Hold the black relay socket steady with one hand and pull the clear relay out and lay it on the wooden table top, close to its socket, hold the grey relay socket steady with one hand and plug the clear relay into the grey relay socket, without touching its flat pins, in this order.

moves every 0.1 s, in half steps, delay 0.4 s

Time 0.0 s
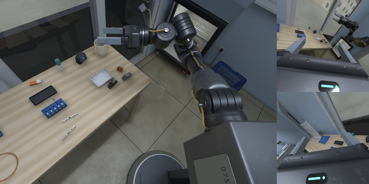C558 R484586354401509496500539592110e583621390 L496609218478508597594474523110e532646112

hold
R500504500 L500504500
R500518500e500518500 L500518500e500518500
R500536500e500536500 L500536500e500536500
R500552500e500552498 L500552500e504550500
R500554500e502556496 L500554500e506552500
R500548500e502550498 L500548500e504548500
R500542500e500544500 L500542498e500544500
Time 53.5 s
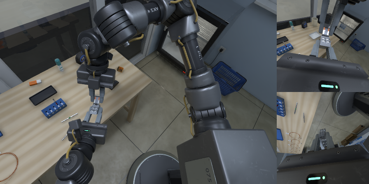C558 R484621308500594465600498494020e541557363 L484628303507536593600499493023e497632188

R503508488498502502500
R501508488498492496500
R499508488498488492500
R499510488496488492500
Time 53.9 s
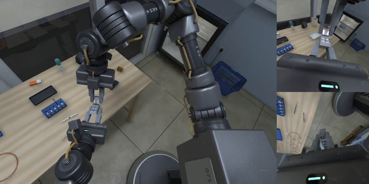C558 R484621308495594466599501490020e543558366 L484628303507536593600500492023e497632188

R500510490496494496500 L505488514
R502510490498502502500 L505488516
R504508490498506504500 L505486516
R505508488498506504500
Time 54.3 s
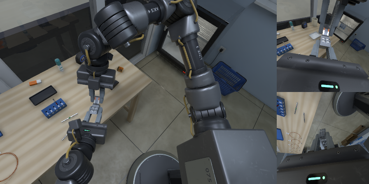C558 R484621308499594466600499493020e541557364 L484628303507536593600499493023e497632188

hold
R501510488498498498500
hold
R501510488498496498500
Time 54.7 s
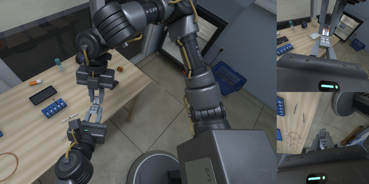C558 R484621308497594466600500492020e542557365 L484628303507536593600500492023e497632188

hold
hold
R503510488496500500500
R503510488494502502500
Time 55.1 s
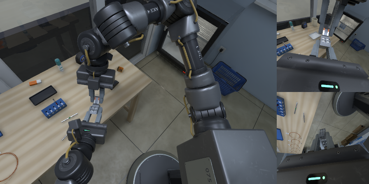C558 R484622308497594466600500492020e542557364 L484628303507536593600499492023e497632188

R503510488494502502500
R502510490494502502500
R501510488494498500500
R501510488496494498500
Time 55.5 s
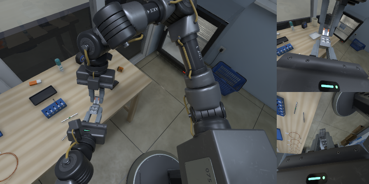C558 R484622307497594465600500492020e542558365 L484628303507536593600500492023e497632188

R501510488496492496500 L505486516
R501510488496492494500
R501510488498496498500e486510499
R503510488498500500500
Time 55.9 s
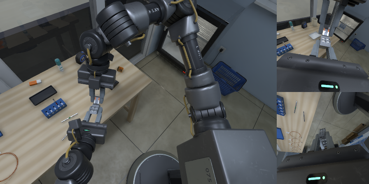C558 R484622308496593463600501491020e543559366 L484628303507536593600500492023e497632188

hold
R503510488498500500500
hold
hold
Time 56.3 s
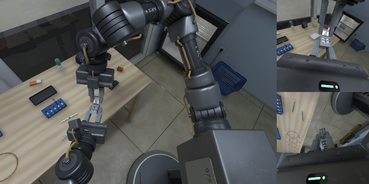C558 R484622307499593462600499494020e542559366 L484628303507536593600499493023e497632188

R502506490 L504490510
R502502492500500500500 L504492506
R502500494502500500500 L504496502
R502496498502500500500 L502498498
R500496500 L500500496
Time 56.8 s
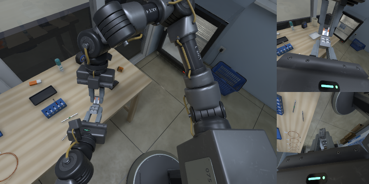C558 R484622307498593462600499493020e542559366 L484628303507536593600499492023e497632188

R500496504 L500504494
R500496506500500500500
hold
hold
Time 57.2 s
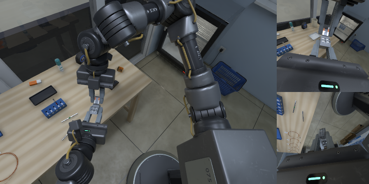C558 R484621307498593464600499493020e542558365 L484627303507534594600500492023e497633188

hold
L500504492500500500525
hold
hold
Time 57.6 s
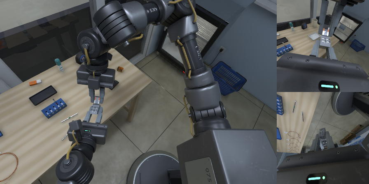C558 R485621307498593463600499493020e542559366 L484627303507534594600500493023e498633188

hold
hold
hold
R502502508
R503508524
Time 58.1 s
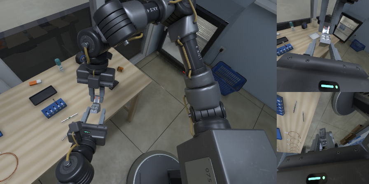C558 R484621308498593464600499493020e542558365 L484628302507534594600499493048e498634187

R506520550502502498500
R511532579506504496500
R518544593514508495500
R526550593522514491500e522492507
R532554589531518487500e516474491
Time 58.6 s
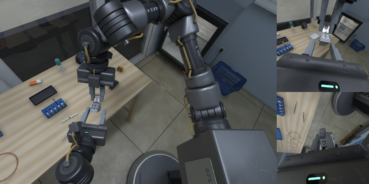C558 R485622311498593464600499493020e544560367 L484628302507534594600500493048e498634187

R534554586535520485500e507472482
R534554586535520485500e499472478
R534554586535522485500e491480480
R534554586535522485500
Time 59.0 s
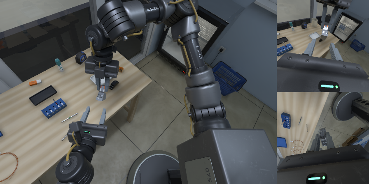C558 R488631329500596474599496485020e548559370 L484628303507534594600500492048e498634187

R536556586535522485500
R534552586535520485500e471502485
R536552586535520483500e465498477
R535550584535520485500e461506478
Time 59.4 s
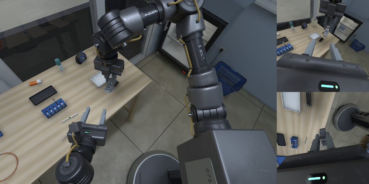C558 R495642346508600496595491469020e547556367 L484628302507534594600500493048e498634187

R537552584535522485500
R535550584535522485500
R537550584535520485500
R535550580533520485500
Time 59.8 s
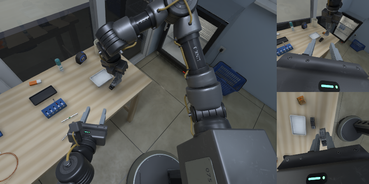C558 R502653364520596517588490454020e541557363 L484628302507534594600500493048e498634187

R533552575531520487500
R527556561526516489500
R518566543518510493500
R509562522510504496500
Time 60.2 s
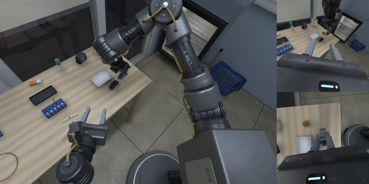C558 R509664381533588535579494439020e531564362 L484628303507534594600500493048e497634187

R504550506
R502530500
hold
hold
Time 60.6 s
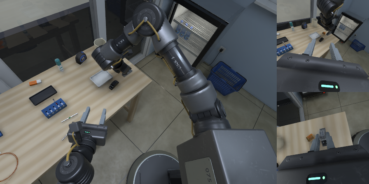C558 R514676392543579544572499431020e522576362 L484628302507534594600500493048e498634187

R498498498500500500500
hold
hold
R500502498
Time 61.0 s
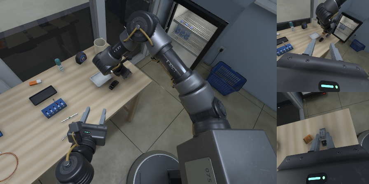C558 R515682392543578545573499431020e521578362 L484628302507534594600500493048e497634187

R500506498
R500514500
R500518500
R500516500
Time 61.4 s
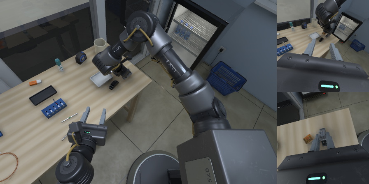C558 R514682392543578545572499431020e521579362 L484628302507534594600500493048e497634187

R500510500500500500526
hold
R500500498
hold
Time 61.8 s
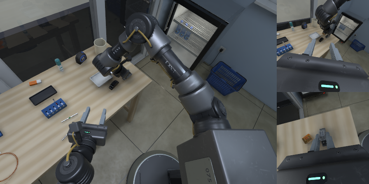C558 R514685392543578545572499431020e520581362 L484628302507534594600500493048e498634187

hold
hold
hold
hold
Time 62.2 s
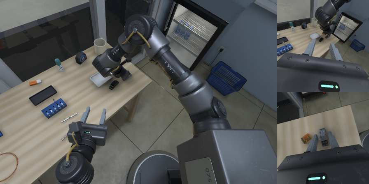C558 R514686392543578545572499431046e519581362 L484628302507534594600500493048e497634187

R496488496
R492474490
R485448483498500504500
R479428477494502508500
R479408477485502513500
R483404479481500517500
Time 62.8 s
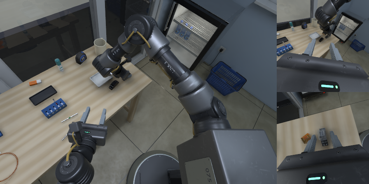C558 R514684392543578545572499431046e520580361 L484628303507534594600500493048e497634187

R487418485481500517500
R490444490486500511500
R494474494492500506500 L498500500
R496492498
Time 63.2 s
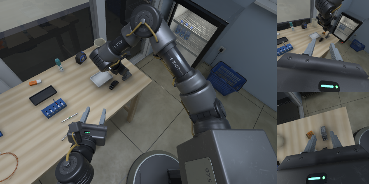C558 R509669387538584539572500431046e530567362 L484628302507534594600499493048e498634187

hold
hold
hold
hold
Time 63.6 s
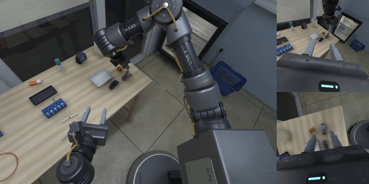C558 R508659385531590532572499431046e536562364 L484628302507534594600500493048e497634187

hold
hold
hold
hold
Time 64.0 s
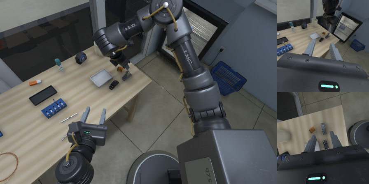C558 R508659386531589532572499431046e536562364 L484628302507534594600500493048e497634187

hold
hold
hold
hold
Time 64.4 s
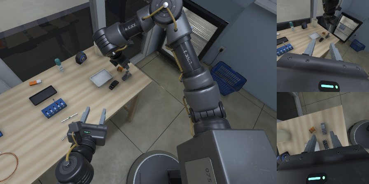C558 R508659386531589532572499431046e536562364 L484628302507534594600500493048e497634187

hold
hold
hold
hold
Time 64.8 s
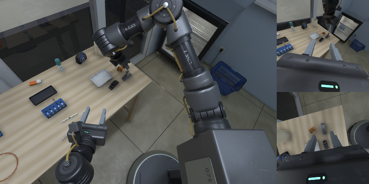C558 R508659386531589532572499431046e536562364 L484628302507534594600500493048e497634187

done
